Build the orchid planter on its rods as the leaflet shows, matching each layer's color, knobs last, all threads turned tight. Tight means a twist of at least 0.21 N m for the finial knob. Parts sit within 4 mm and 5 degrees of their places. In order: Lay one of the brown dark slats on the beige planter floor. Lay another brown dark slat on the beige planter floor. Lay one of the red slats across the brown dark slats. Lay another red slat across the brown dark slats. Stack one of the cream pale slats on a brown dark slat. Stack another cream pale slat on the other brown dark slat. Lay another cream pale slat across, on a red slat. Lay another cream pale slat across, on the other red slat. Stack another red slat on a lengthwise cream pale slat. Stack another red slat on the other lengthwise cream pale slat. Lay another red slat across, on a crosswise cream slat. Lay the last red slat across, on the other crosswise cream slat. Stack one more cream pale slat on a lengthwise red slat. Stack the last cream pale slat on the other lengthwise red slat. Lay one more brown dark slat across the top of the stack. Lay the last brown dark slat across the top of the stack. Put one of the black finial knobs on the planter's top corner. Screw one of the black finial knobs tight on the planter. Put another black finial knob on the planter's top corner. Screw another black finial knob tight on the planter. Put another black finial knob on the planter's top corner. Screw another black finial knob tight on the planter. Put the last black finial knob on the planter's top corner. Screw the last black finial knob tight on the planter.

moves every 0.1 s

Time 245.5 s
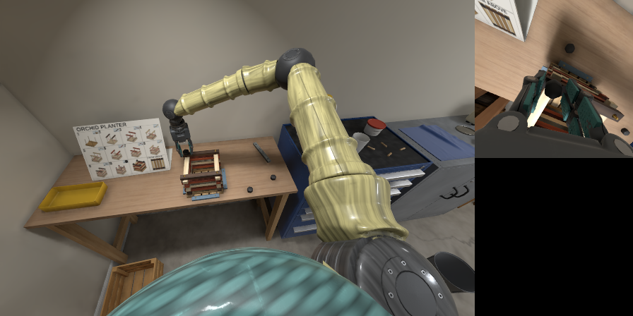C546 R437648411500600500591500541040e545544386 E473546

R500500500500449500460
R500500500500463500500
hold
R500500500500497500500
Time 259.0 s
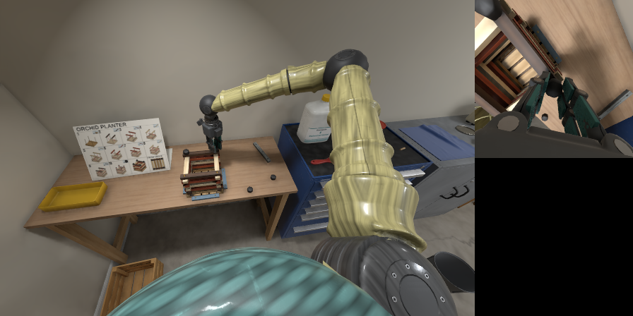C546 R474646416500600500572500570026e580544382 E473546

R500500500
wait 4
R499500499
hold
R499500499500513500500
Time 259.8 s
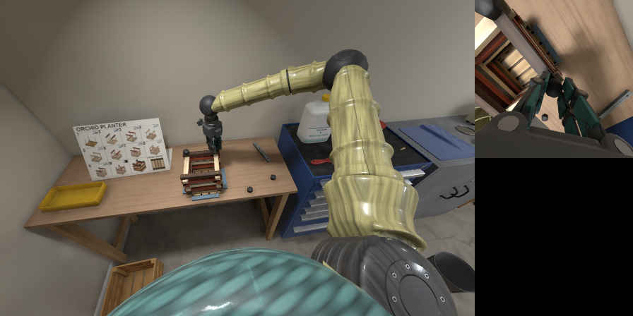C546 R474646416500600500572500570026e580544382 E473546

R499500499500534500500
R499501498500548500500
R499501498500551500500
R499501498499551500500
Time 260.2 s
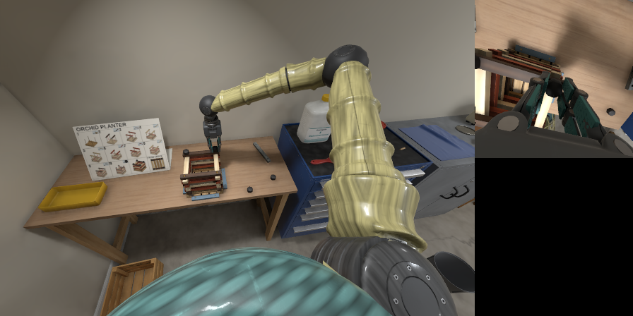C546 R474646416500600500600500505026e579541382 E473546

R499501498499552500500
R499501498500552500500
R499501497500551500500
R499501497500551500500
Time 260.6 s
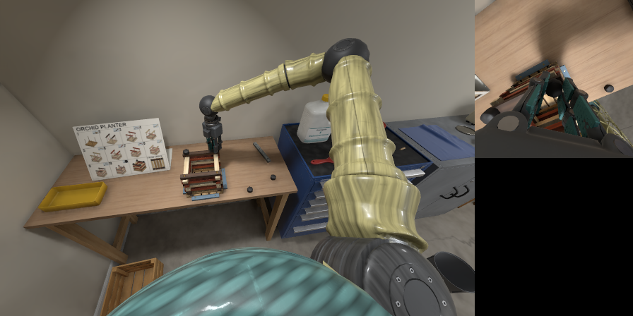C546 R474646416500600500575500433026e577537381 E473546

R499501498500551500500
R499501497500551500500
R499501497500552500500
R499502498500552500500
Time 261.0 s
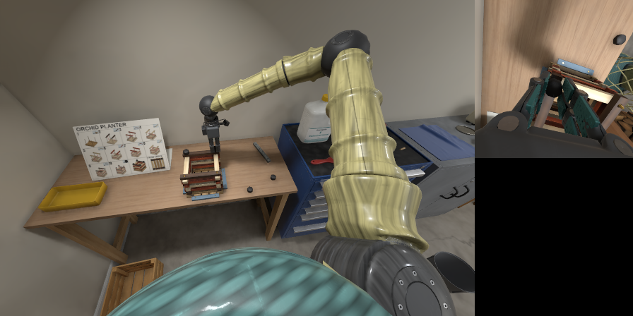C546 R474646416500600500517500401026e574533380 E473546

R499501497500552500500
R499502497500552500500e494491498
R498502497500551500500
R498502497500551500500
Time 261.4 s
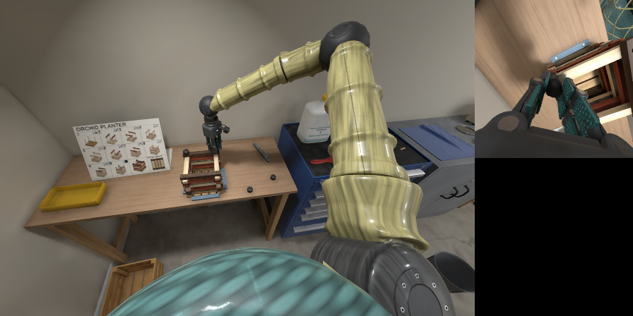C546 R474646415500600500435500424026e571529380 E473546

R498502497500552500500
R499502497500553500500
R499502497500553500500
R499502497500554500500
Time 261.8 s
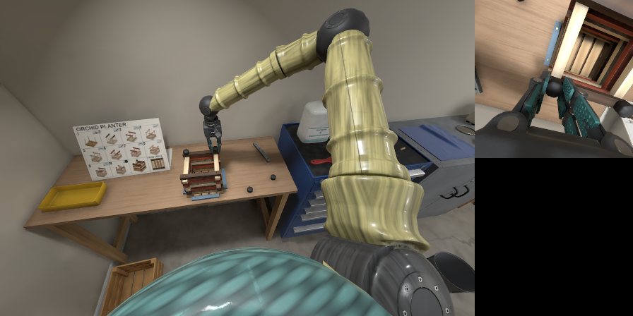C546 R474646415500600500401500483026e567522378 E473546

R499502497500554500500
R498502496500554500500
R498502496500554500500
R499501496500554500500
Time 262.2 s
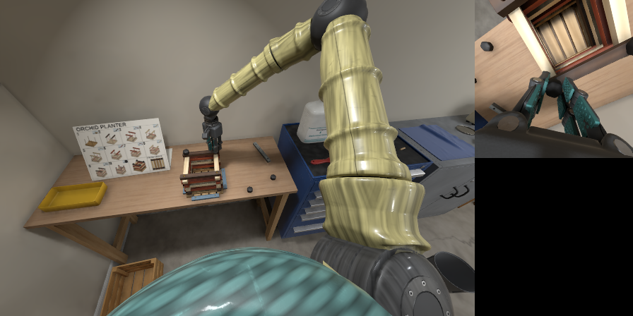C546 R474646415500600501427499568026e560515375 E473546

R499501496499556499500
R499501496499557499500
R499501496500556500500
R499501496500540500500
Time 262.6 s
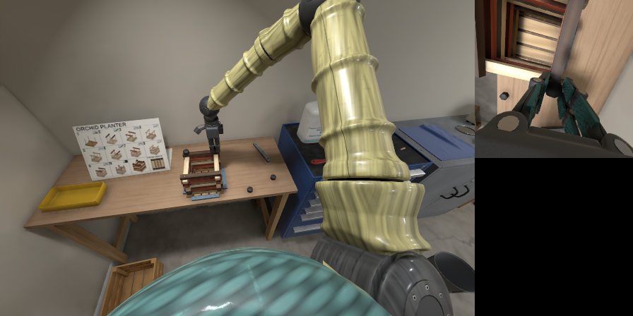C546 R474646415500600501499499600026e550506371 E473546

R499501496499517499500
hold
R499501497499500500500
R500499499500500500500
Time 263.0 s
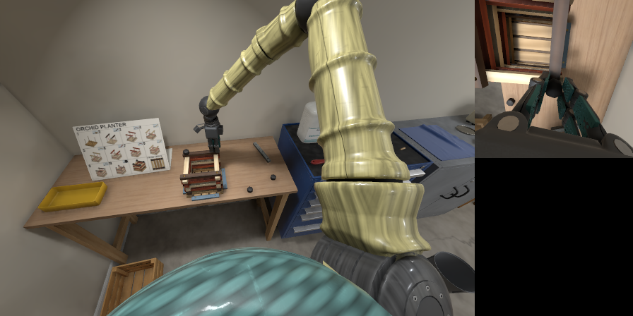C546 R474646415500600500507500600026e548505370 E473546

hold
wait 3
R500499499500500500500
hold
hold
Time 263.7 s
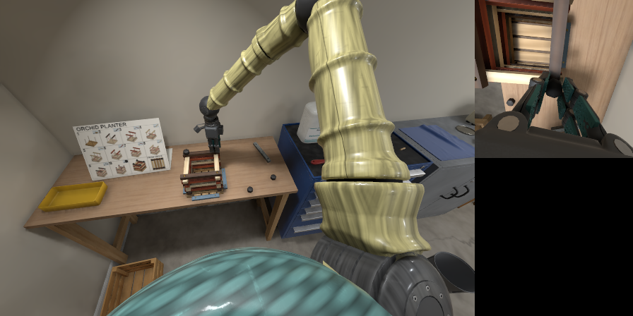C546 R474646415500600501507499600026e548505370 E473546

hold
R499500498499478500514
R499501497499456500500
R499501497499446500500
